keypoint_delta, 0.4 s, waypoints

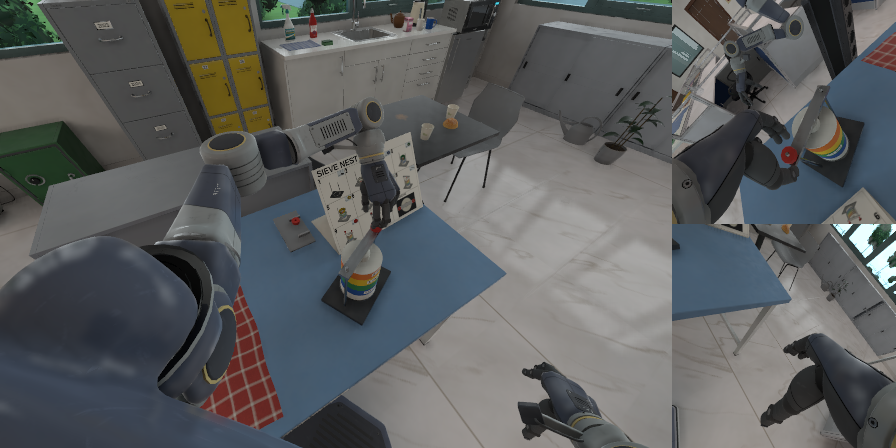R 391 608 65, -1 100 0, 49 0 87, 96, tips 15 -12 123, 21 102 125, 4 107 125, -12 107 122, -28 105 102. L 91 458 438, 0 100 0, -37 0 93, 44, tips 15 -18 124, 23 -76 126, 6 -77 125, -10 -40 66, -21 -39 60. Base. Head 30 48. Camera 1510, 0 75 67, 100 0 0

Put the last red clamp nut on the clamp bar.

R500500500t500500500i500504498r500500500l500500499 L433489514479501480519501519t500499500i500500500m500500500r500500499l500500500 B500500500
